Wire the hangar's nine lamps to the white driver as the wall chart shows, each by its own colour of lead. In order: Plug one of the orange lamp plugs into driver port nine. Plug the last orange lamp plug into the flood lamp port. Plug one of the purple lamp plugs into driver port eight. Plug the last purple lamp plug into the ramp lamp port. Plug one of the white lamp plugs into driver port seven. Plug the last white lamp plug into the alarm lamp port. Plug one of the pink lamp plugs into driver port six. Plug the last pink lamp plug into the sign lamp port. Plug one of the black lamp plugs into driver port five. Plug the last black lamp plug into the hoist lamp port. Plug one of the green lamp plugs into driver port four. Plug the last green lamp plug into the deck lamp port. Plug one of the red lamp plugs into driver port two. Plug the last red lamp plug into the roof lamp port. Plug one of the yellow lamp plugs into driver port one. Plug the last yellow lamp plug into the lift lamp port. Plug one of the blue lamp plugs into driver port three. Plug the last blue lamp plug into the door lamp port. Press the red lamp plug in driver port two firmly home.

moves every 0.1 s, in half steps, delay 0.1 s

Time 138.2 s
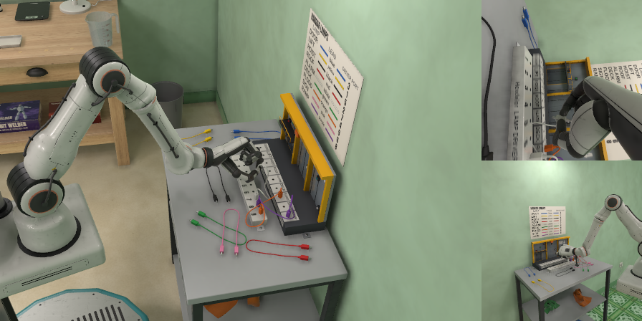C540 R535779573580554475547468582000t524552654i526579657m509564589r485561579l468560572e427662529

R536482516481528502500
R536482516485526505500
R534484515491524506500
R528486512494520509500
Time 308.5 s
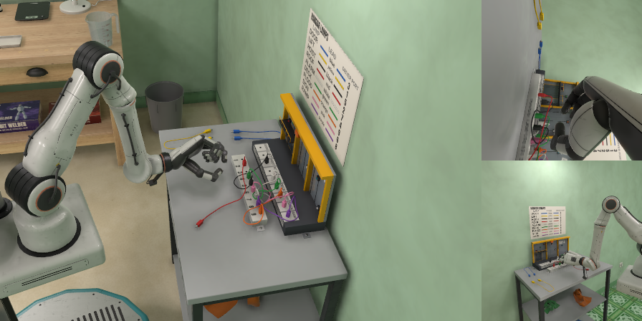C540 R503780575592536488527463589010t524544655i525589657m509562605r486557594l470555585e422663537

R495504466525480516500
R496504469525482518500
R496506469524484520500
R496506469524484520500
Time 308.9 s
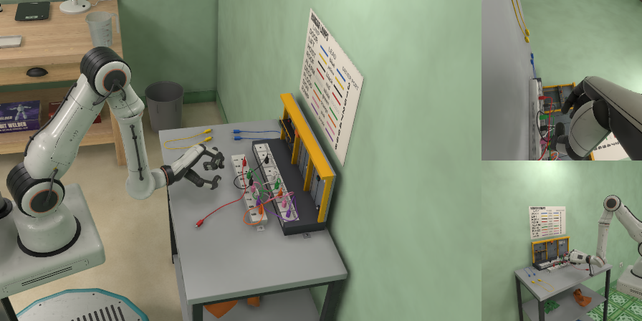C540 R502782571588547506520451585010t524544655i525589657m509562605r486557594l470555585e428662528

R496504472525484518500
R496504472526484520500
R498506473526484520500
R500506473526482520500
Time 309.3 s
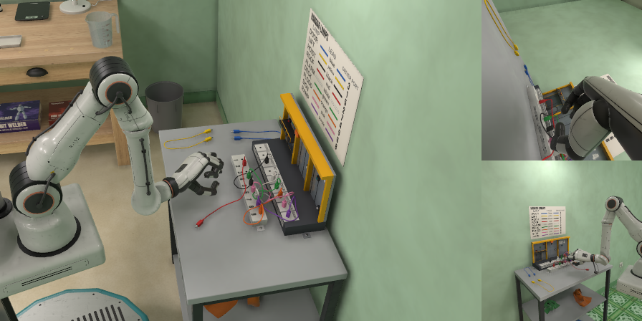C540 R500783566579556527518438577010t524544655i525589657m509562605r486557594l470555585e435662517

R499504475524482520500
R497504477523482519500
R496504479521480519500
R499504477521478519500
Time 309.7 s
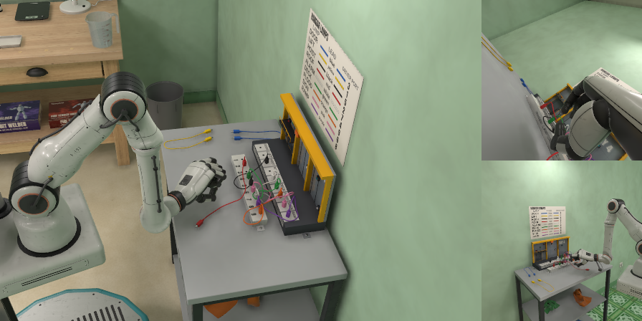C540 R498785562563560550517427566010t524544655i525589657m509562605r486557594l470555585e444667503

R499504477521476519500
R498504479519474518500
R498504479513470515500
R498504481512468513500
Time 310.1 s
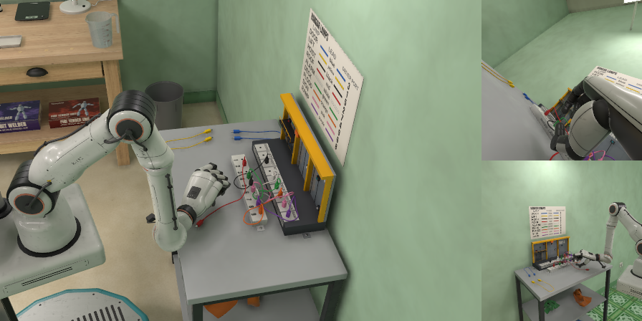C540 R497786559546559566516421559010t524544655i525589657m509562605r486557594l470555585e448671495

R500504482508468512500
R499502484504466509500
R499502485501466506500
R497502487497466505500
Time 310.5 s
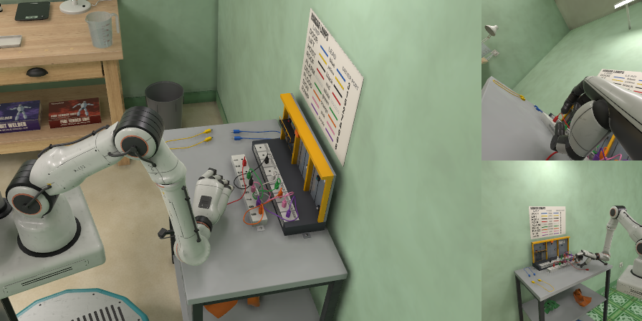C540 R496787556523558578506419558010t524544655i525589657m509562605r486557594l470555585e453677488

R499500487493466505500
R499502487489466502500
R498502489487466501500
R498500491485468501500
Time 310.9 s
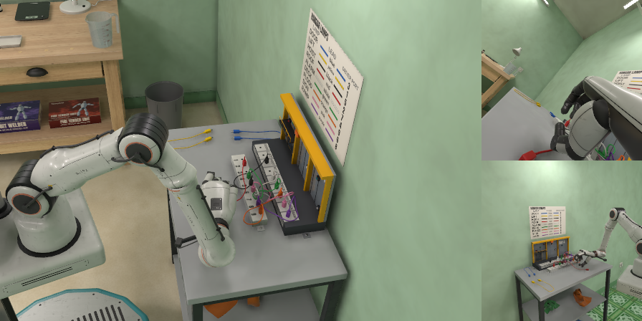C540 R494788553501563578492422563010t524544655i525589657m509562605r486557594l470555585e455681487

R497498493484468501500
R495498493484470501500
R496500491482470500500
R498500491480472500500
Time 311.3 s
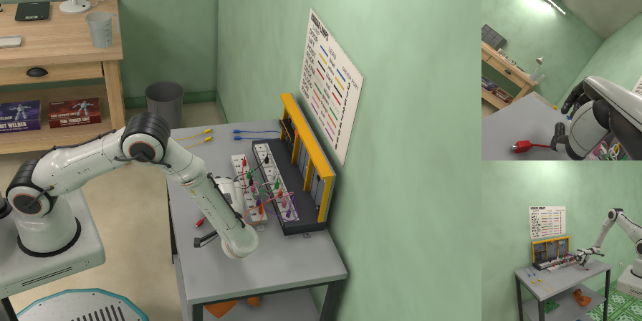C540 R492789550480573565475432569010t524544655i525589657m509562605r486557594l470555585e456682490

R497500493478472497500
R495500495478472497500
R497500493478474499500
R497500493476474499500
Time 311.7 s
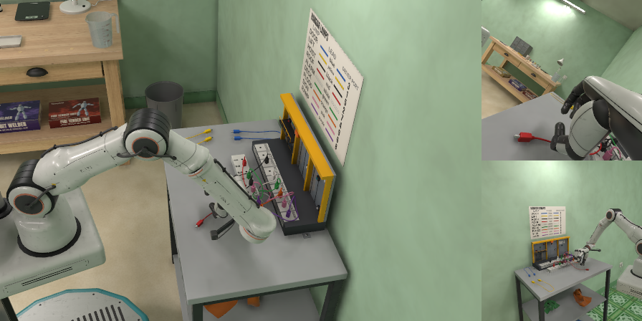C540 R491790548470581550462442572010t524544655i525589657m509562605r486557594l470555585e456683494

R495500493474476499500
R495498495474476499500
R495498495474476497500
R495500495472476496500
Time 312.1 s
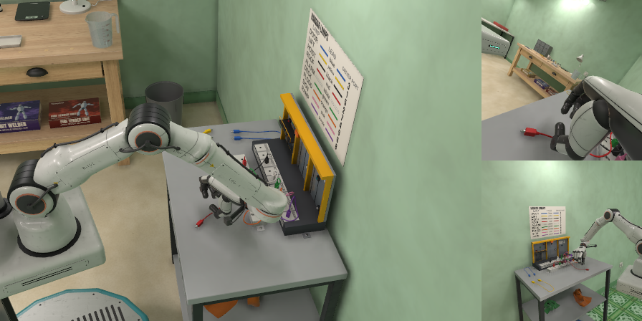C540 R491791545463589527448456573010t524544655i525589657m509562605r486557594l470555585e456683500

R495502495470478498500
R497502495472480498500
R495500493472480496500
R495500493470480496500
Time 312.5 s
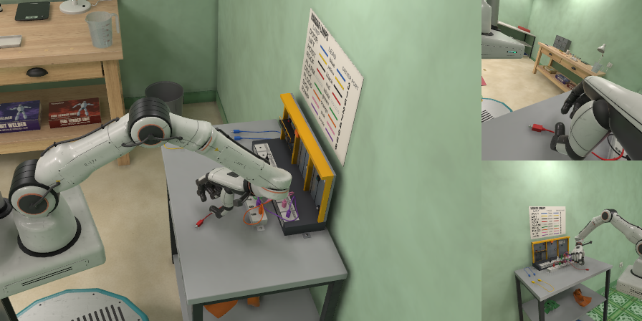C540 R490792542463593497434475571010t524544655i525589657m509562605r486557594l470555585e456683508

R495500495470480496500
R495502495472482496500
R495502495475484495500
R495500495478486495500
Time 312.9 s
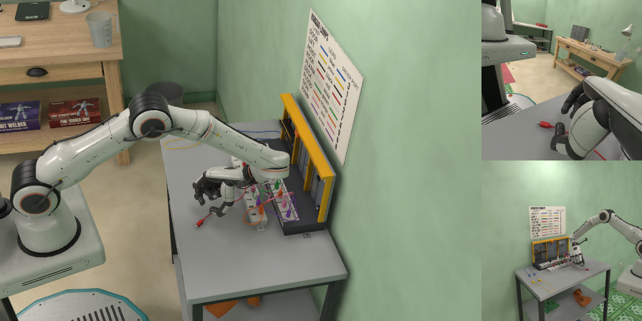C540 R489793540467591473424492564010t524544655i525589657m509562605r486557594l470555585e455684515

R497500495482488496500
R499500496486492497500
R497500497490496498500
hold
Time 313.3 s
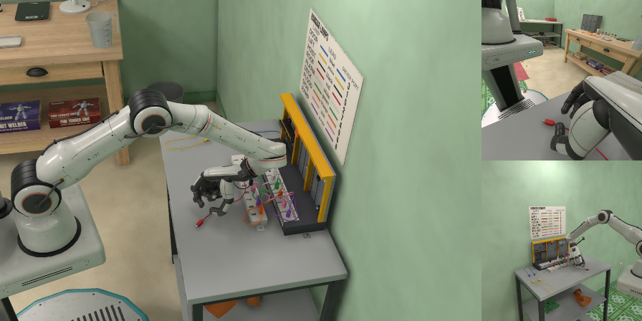C540 R489793538471588462420500560010t524544655i525589657m509562605r486557594l470555585e454685518

hold
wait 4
R498500500
hold
R498498500
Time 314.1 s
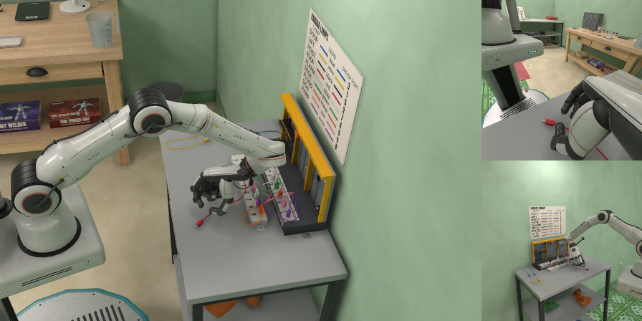C540 R489793538471587461420500560010t524544655i525589657m509562605r486557594l470555585e454685519

hold
R495502497500498500500
R483514484
R475524474500498500500
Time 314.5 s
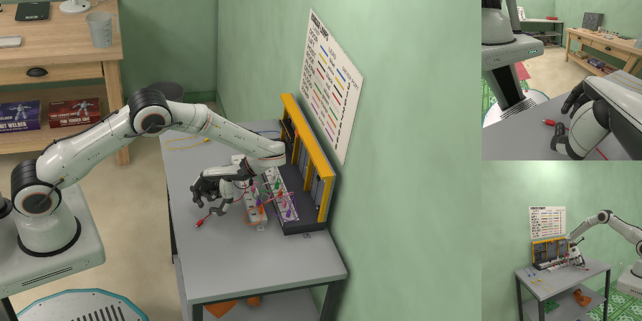C540 R488794538471587461419500559010t524544655i525589657m509562605r486557594l470555585e453684519

R477530475
R483532482502498500500
R490530488
R495524493
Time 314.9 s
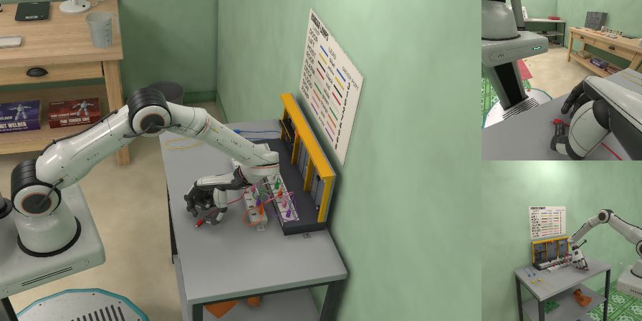C540 R484801533471587461419500558010t524544655i525589657m509562605r486557594l470555585e454685518

R497516497
R498508500
hold
hold
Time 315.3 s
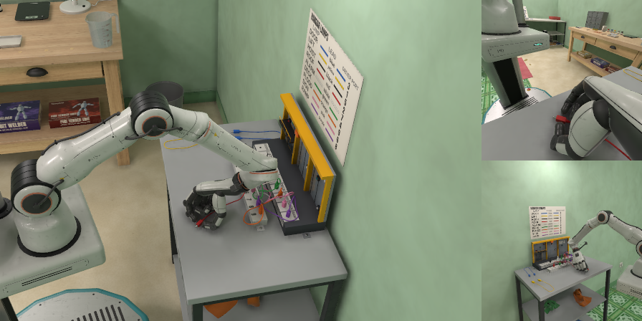C540 R484804533472587461419500558010t525544654i525589656m509562605r486557594l470555585e455686518

Rt500503500i501496500
Rt500505500i501495500
hold
Ri500495500
Rt499502500i500496500
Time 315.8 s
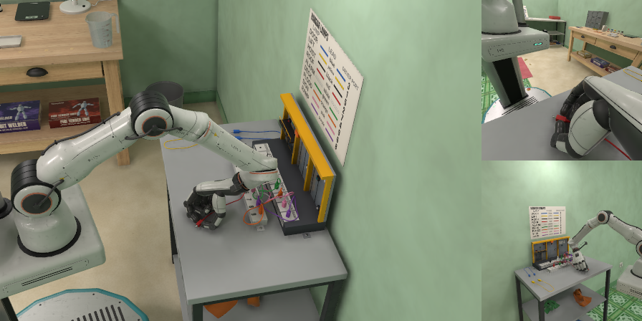C540 R484804533472587461419500558003t526548654i526584656m509562605r486557594l470555585e455686518

Rt499502500i500496500
Rt499503500i501496500
Rt499504500i500499500
Rt499502499i500497499r500500499
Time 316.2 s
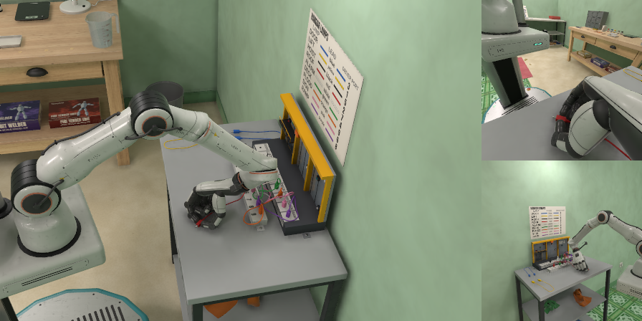C540 R484804533472587461419500558000t525550654i526580657m509562605r486557594l470555585e455686518

Rt500508496i501492495m500500496r500500496l501501497
Rt501512494i503487493l501501496
Rt501513494m500500495r500500496
Rt501514494i502487493m500500495r500500496l501501496
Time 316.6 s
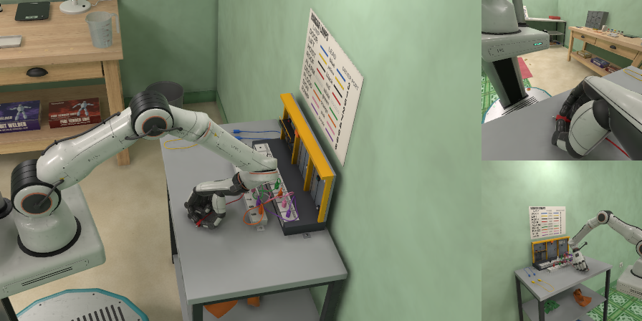C540 R484804533472587461419500558000t525551653i527579656m509562601r486557590l470556581e455686518

Rt501511496i501489495r500500496
Rt501510496i501490495m500500496r500501496l500501497
Rt501512495i502488494m500500496r500501496l500501497
Rt501513494i502487493m500500496r500501496l500501497
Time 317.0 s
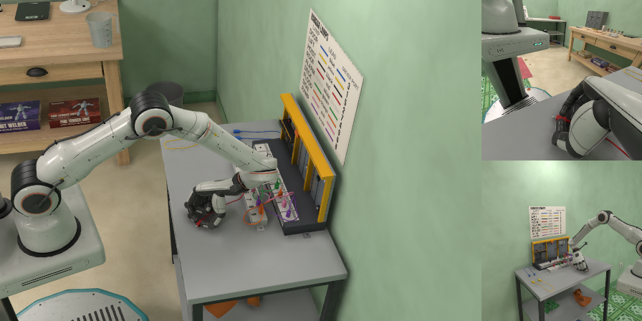C540 R484804533472587461419500558000t525551654i526579656m509562595r486558585l470557577e455686518

Rm500500496r500501496l500501497
Rm500501496l500501497
Rr499502498
hold
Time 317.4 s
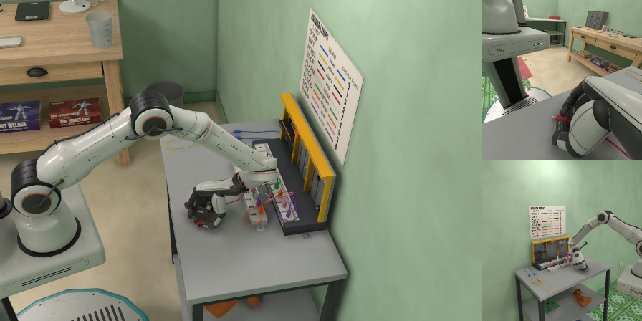C540 R484804533472587461419500558000t525551654i526579656m510563590r486559580l469559573e455686518

hold
R500476500503502497500m500501499r500502499
R502456502509504494500
R505458503517510495500t502512495i503488494l500501499
R509478504525516499500t501511496i502489495
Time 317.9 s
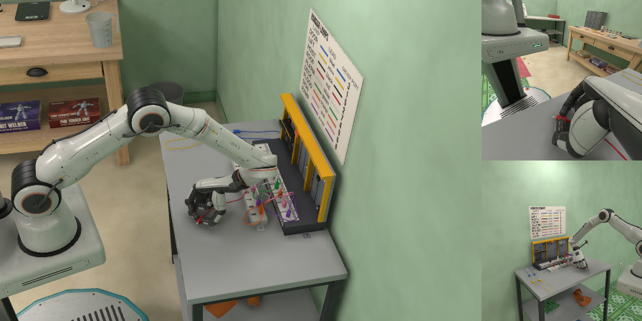C540 R484799533473589464419500559000t525551654i526579656m510564589r486561580l469559572e452681516

R511490504528520502500t501512495i502488494
R511492506531520500500t502513494i502487492
R510494508531520500500
R510492508531522500500
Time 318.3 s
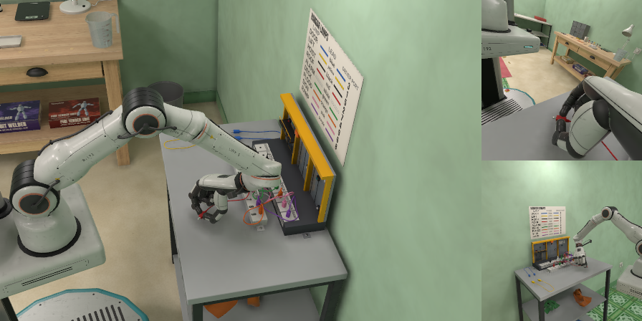C540 R487796537471595489429486569000t525551654i526579657m510564589r486561579l469560572e452678507

R511494506529524498500t502512495i502488493
R511492506528522496500t502513494i502487492
R510492508529522498500t502512495i502488493
R510492508529524498500t502513494i502487493
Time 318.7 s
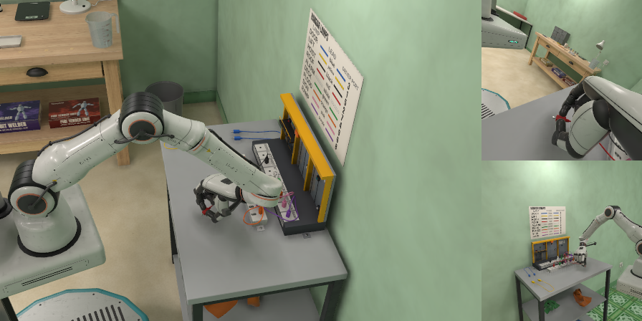C540 R490795540473595515441471575000t525551654i527579656m510564589r486561579l469560572e452677500

R509494508527524498500i502487492
R510494508526526495500
R510494508526526495500t502512495i502488494
R510492508526526495500t501510496i502490495
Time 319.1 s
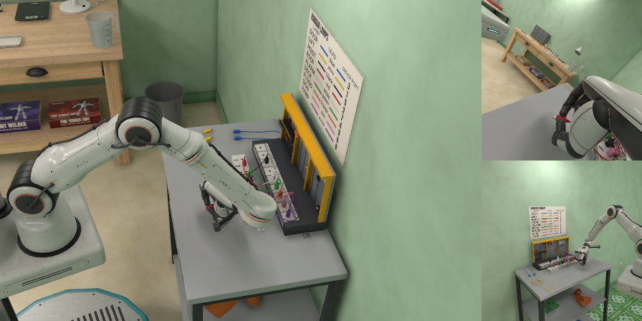C540 R493793543480590538454457578000t525551654i526579656m510564589r486561579l469560572e452676494

R510492510524526493500t501508496i502492495
R510492510524528493500t501507497i501492496r499500499
R512492511522528494500t501506498i501494497
R512492511520530494500t501507497i501493496
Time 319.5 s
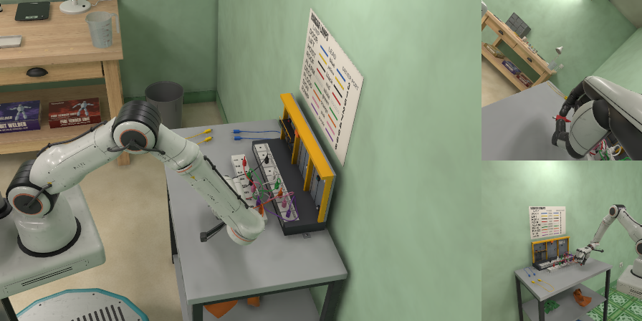C540 R496791547495582557468445577000t525551654i526579656m510564589r485561579l468560572e451675489

R510492512518530492500t501506498i501494497
R509492514517530489500t501507497i501493496
R511492515515532489500t502509496i502492495
R513490515512532490500t501510496i502490495
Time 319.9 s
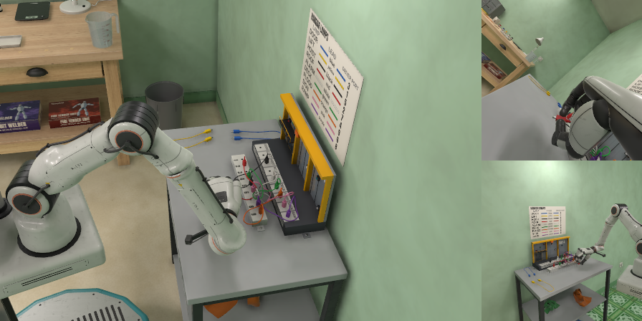C540 R500789550511575565480437575000t525551654i526579656m510564589r485561579l468560572e450673488

R513490515511534488500t501509497i502492496
R513490517507532485500t501507497i501493496
R514490519503532484500t501508496i501491495
R516488522499532484500t501510496i501490495
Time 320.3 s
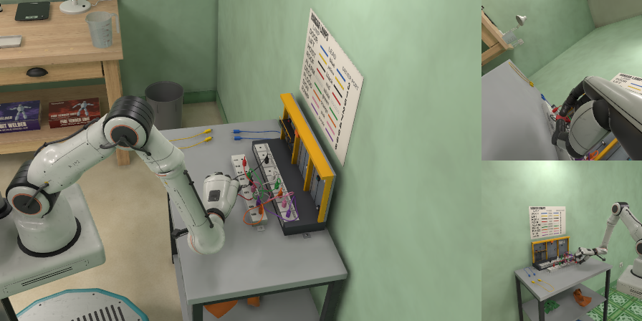C540 R506787554537567564495433574000t526551654i526579656m510564589r485561579l468560572e446669490

R516488522496530481500t501512495i502489494
R516488522492530480500t502513494i503488493
R516488522490528479500t502514494i503487493
R515486524489526477500
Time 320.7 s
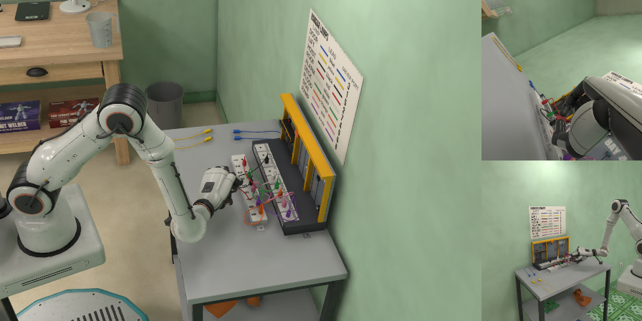C540 R510785557557564552502435576000t525551654i526579656m510564589r485561579l468560572e443666496

R517486524485524476500
R519486527482524478500
R519486527482524478500
R519488527480522479500
